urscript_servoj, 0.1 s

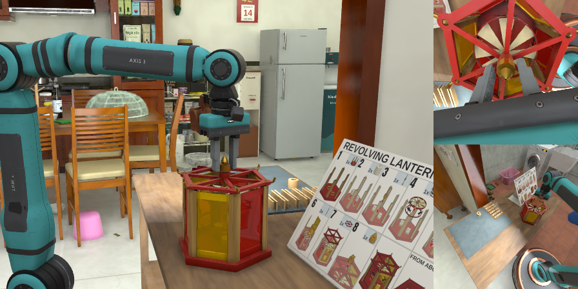R joints 33 -8 102 0 86 -134, 493 -277 215, 0 0 -100, -98 -20 0, 35. Camera 124 -1265 491, 33 92 -21, 94 -33 1
servoj([0.5722, -0.1409, 1.7847, 0.0039, 1.4961, -2.3439])
rq_move(174)

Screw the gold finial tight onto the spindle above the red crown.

rq_move(255)
